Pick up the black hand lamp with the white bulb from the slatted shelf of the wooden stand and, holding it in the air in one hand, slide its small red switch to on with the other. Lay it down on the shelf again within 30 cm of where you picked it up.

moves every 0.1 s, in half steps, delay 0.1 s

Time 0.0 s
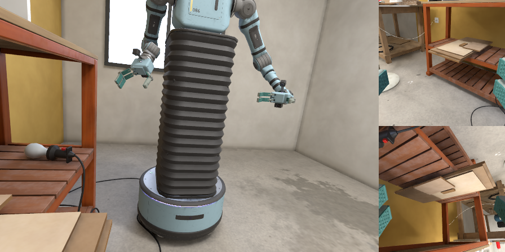C511 R438506463479573435594496465120e435450556 L592504477440507420420499560120e597456550

hold
R500502500 L500504500
R500510500e500510500 L500512500e500512500
R500522500e500524500 L500522500e500522503
R500534500e499536502 L500532500e502534504
R500540500e500540500 L500540500e500540500
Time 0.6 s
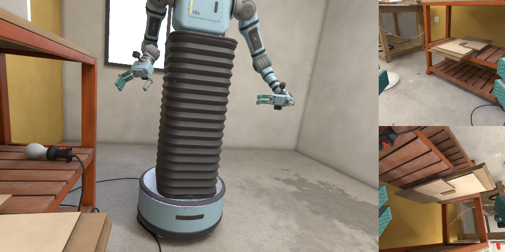C511 R438510463479573435594496465120e435452556 L592508477440507420420499560120e597458549

R500550500e501544498 L500550500e496548492
R500550500e501544498 L500550500e497548490
R500548500e500542500 L500546500e499546494
R500544500e500542500 L500544500e498542499
R500538500e499540502 L500538500e500538503
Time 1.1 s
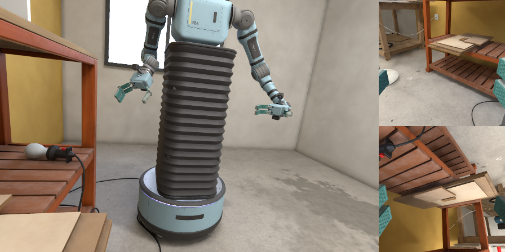C511 R438522463479573435594496465120e436463556 L592521477440507420420499560120e597470548

R500540500e500540500 L500540500e502540501
R500538500e499540502 L500538500e500540503
R500540500e499540502 L500542500e500542500
R499538502e499540502 L500540500e502540501
R500540500e500540500 L500540500e500540500
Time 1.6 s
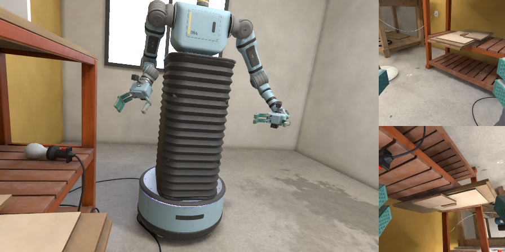C511 R438533463479573435594496465120e436474556 L592531477440507420420499560120e597481548

R500538500e500540500 L500538500e500538503
R500538500e500540500 L500538500e500540503
R500542500e500542500 L500542500e500542500
R500544500e500542500 L500544500e500544497
R500542500e500542500 L500542500e500542500
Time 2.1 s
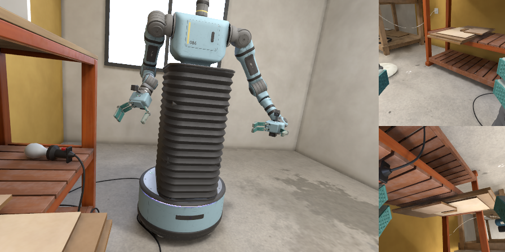C511 R438544463479573435594496465120e436485556 L592542477440507420420499560120e597492548

R500540500e499542502 L500540500e500540503
R500540500e499542502 L500540500e500540503
R500536500e499540502 L500536500e502538507
R500528500e496538502 L500528500e504532514
R500516500e496524502 L500516500e504520511
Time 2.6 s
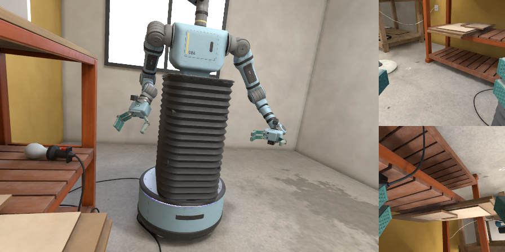C511 R438554463479573435594496465120e436496556 L592553477440507420420499560120e597503548

hold
hold
hold
R500502500 L500502500
hold
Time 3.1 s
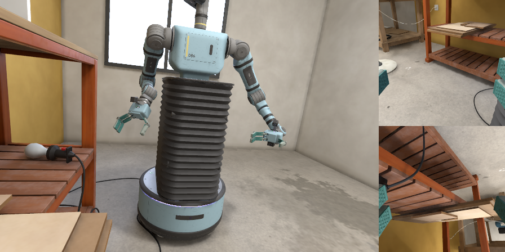C511 R438556463479573435594496465120e435499556 L592554477440507420420499560120e597505550

R498502499498502499500
R494502498497510495500
R489502494496520489496
R486502492492532484500
R482502488487542477491
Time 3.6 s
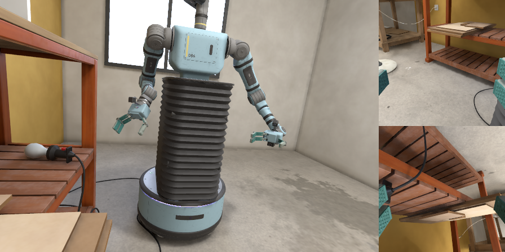C511 R437556462476573436589490455117e435500556 L592554477440507420420499560120e597505550

R475500483484552472500
R472500480482560468496
R469502481481562467500
R469502481478562467496
R469502481477564468500
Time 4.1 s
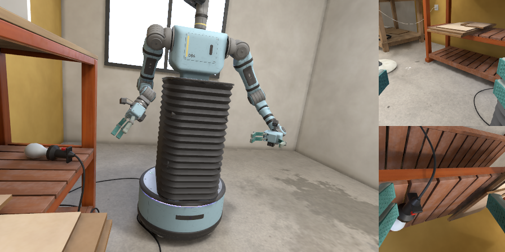C511 R430556457465571440549459423105e434504550 L592554477440507420420499560120e597505550

R471502482475564470496
R471502482475564470500
R471502482475564470495
R471502482472564470500
R472502483471564472496
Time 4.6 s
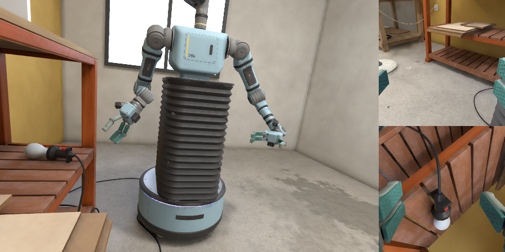C511 R422557452452571448486435425093e432510541 L592554477440507420420499560120e597505550

R472500483470564473500
R472502483469564475496
R474502484470562476500
R474502484470564476496
R474502484469564478500
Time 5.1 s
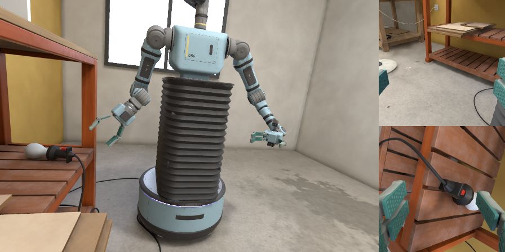C511 R414557448442570459436429469083e430514530 L592554477440507420420499560120e597505550

R472502483466564478496
R474500484467564481500
R476500486468564479496
R476502486467566481500
R476502486467566481496
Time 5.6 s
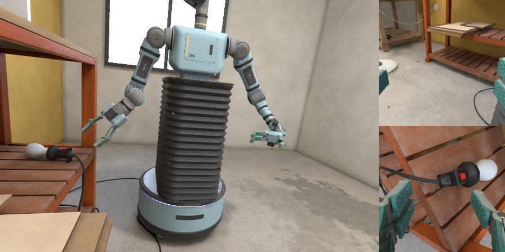C511 R407558444436572475424444534072e427516517 L592554477440507420420499560120e597505550

R477502487467564484500
R477504487468564485500
R478504490468564485500
R478504493467564487500
R479506494466564488500
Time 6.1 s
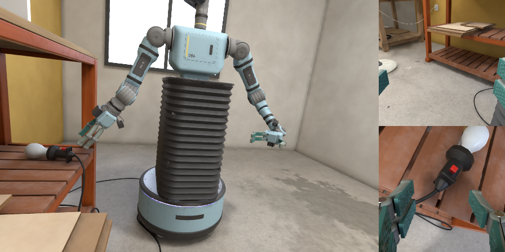C511 R401559441436576491456472585068e423515505 L592554477440507420420499560120e597505550

R481506495470560489497
R484506498473554492500
R487506500478540493500
R491502498485526496500
R496502499491518495500
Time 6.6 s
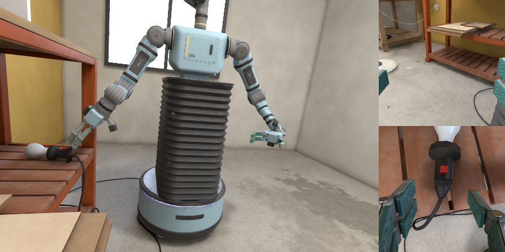C511 R396561440440580502500497600065e419512497 L592554477440507420420499560120e597505550

R497500500
hold
hold
hold
R490514500502500501497
R479528501500500503492
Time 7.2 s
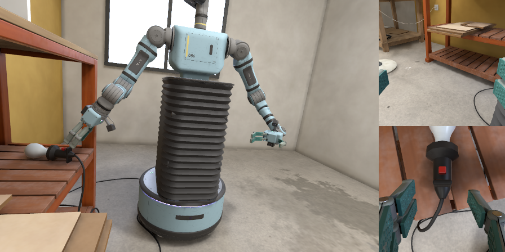C511 R396561440442581503505500600065e418511497 L592554477440507420420499560120e597505550

R469540501
R464546500
R466546501498498499497
R469542501498498499495
R473534502
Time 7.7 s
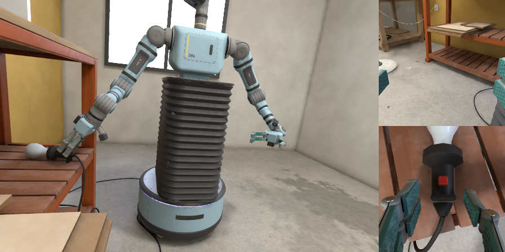C511 R388572440441581504506499600054e418511496 L592554477440507420420499560120e597505550

R479528501
R489516501
hold
hold
R500500500500500500460
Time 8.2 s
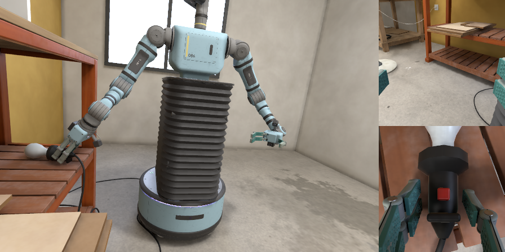C511 R383578440441581503505500600052e418511495 L592554477440507420420499560120e597505550

R500500500500500500460
R500500500500500500460
R500500500500500500462
hold
hold
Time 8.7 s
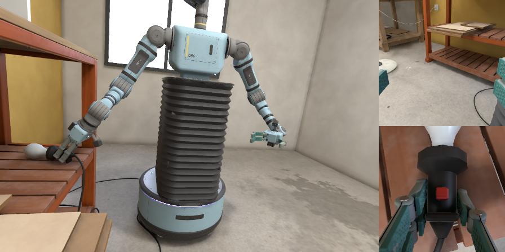C511 R383578440441581503505500600034e418511495 L592554477440507420420499560120e597505550

R500498500
R503488500
R504474501
R507460501
R508452499
R506458499
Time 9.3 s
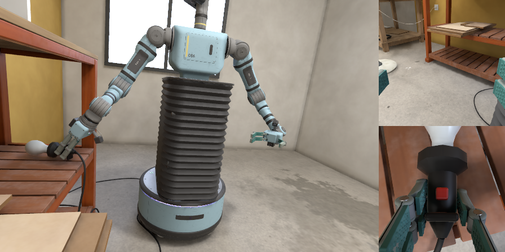C511 R384573440441581503505500600034e415510496 L592554477440507420420499560120e597505550

R503470500
R501482498
hold
hold
hold
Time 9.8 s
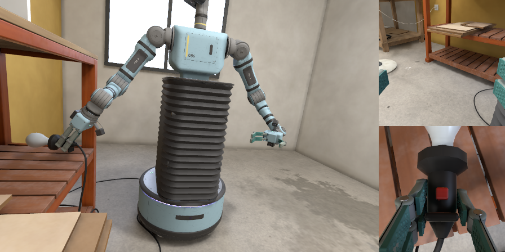C511 R385566440441581503505499600034e413508497 L592554477440507420420499560120e597505550

R512492494500490500500 L493496489500506497500
R528488487503478500500 L485490478501516493500
R549480477505464497500 L473482463503526487500
R567474471507450495500 L463476450504536483500
R584468462507436495500 L453466434503542477500
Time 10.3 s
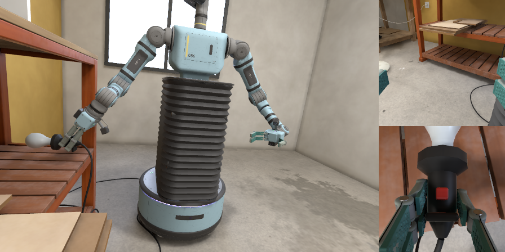C511 R391564437442581496490498599034e414509498 L589552472432511427427503568120e599505547

R597464455507428495500 L447460425501546473500
R607462450504422495500 L446456424501544470500
R605464448501422496500 L446456426500540472500
R608464448499420494500 L443456424500536472500
R609464446498420496500 L442454425500532474500
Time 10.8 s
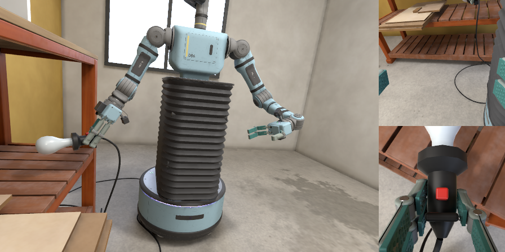C511 R416555426458584466431495572034e422514502 L575542454414530457460515591120e600507530

R608464445497420498500 L442454428499528479500
R612464446496420499500 L441452427499526482500
R611462451496420499500 L439450429498524483500
R614460453496420499500 L437448432497520485500
R613462455496420499500 L437448434497518488500
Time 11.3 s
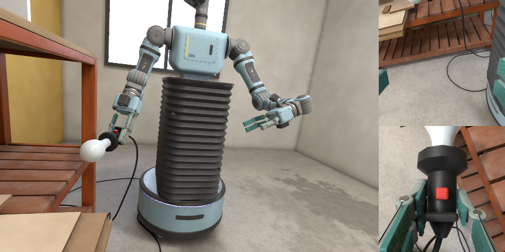C511 R445546412492584446400495508034e432517497 L559530434413546481489521597120e590508502

R615462456494420498500 L436446436496518489500
R612460459491422498500 L436446439495516491500
R613458457490420497500 L432444438496516489500
R612458459487420497500 L428448443498516486500
R607460462485424496500 L425454450498516483500
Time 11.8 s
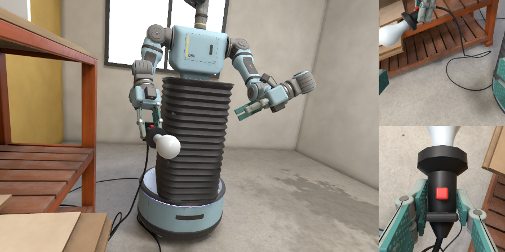C511 R475537401530582451421493439034e445516481 L542516417416554494509523597120e575497477

R593462470485434496500 L417462459499518479500
R578466476487446494500 L414474473502520476500
R557474484488460496500 L420500488502516478500
R536482490493474497500 L433526498500508487500
R519488495 L441542504
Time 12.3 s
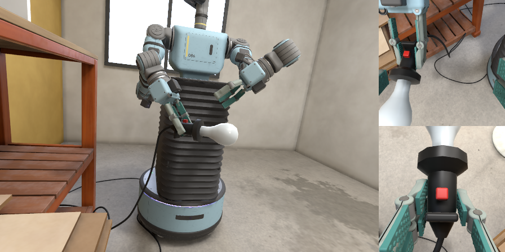C511 R498529393555577467465486408034e455508466 L520509408427568510530518594120e558478462

R507494498498496499500 L449548506
L461542504
L473530504
L488516503
hold
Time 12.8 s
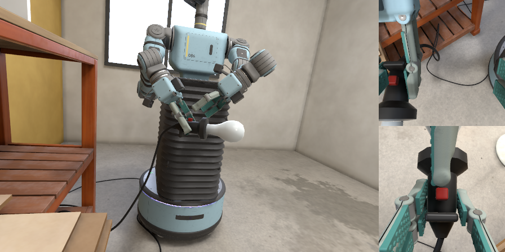C511 R500528392557576469470485406034e457507464 L508519409429570511531518593120e550480463

hold
hold
hold
hold
hold
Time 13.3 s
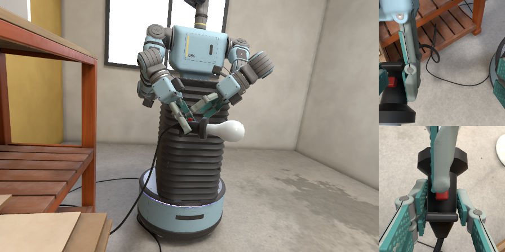C511 R500528392557576469470485406034e457507464 L507520409429570510531518593120e550481463

hold
hold
hold
hold
hold
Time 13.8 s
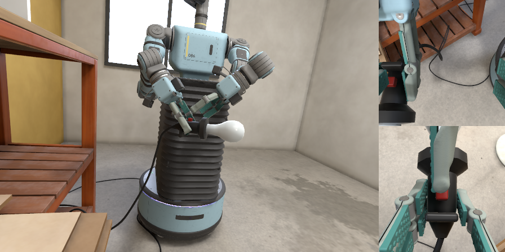C511 R500528392557576469470485406034e457507464 L507520409429570510531518593120e550481463

L486508502501500498500
L473516502501498498500
R499498502500500497500 L476518501
L489514501
L496510499
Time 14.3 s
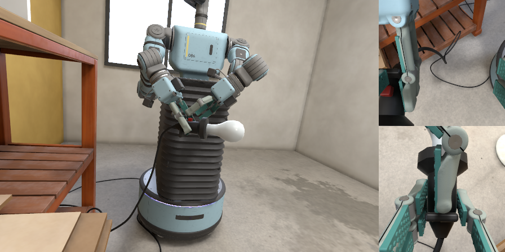C511 R500528392558576469470485406034e456507465 L503523409429570510530517594120e548480464

L501506498
L508502496
L515500494
L518500494
L518500497501498498500
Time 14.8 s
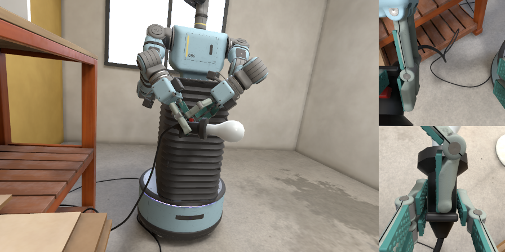C511 R500528392558575469470485406034e456507465 L504524409429570510530518594120e549479463

L512498497
L508496499
L508488499
L514480498
L521468499
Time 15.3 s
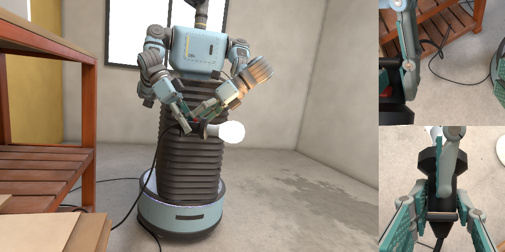C511 R500528392558575469470485406034e456507465 L507523408429570510530517594120e550478462

L527462498
L518474499
hold
hold
hold
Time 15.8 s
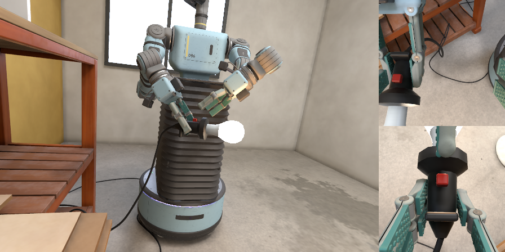C511 R500528392558575469470485406034e456507465 L512517407430570509530517594120e552478462

hold
hold
hold
hold
hold
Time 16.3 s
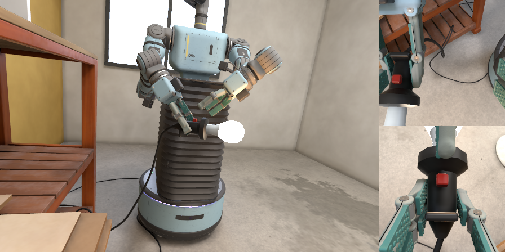C511 R500528392558575469470485406034e456507465 L512517407429570510530517594120e552478462

hold
hold
hold
L513486500
R499498502500502500500 L527470501500502503500
R489502504502508501500 L550458502499500507500
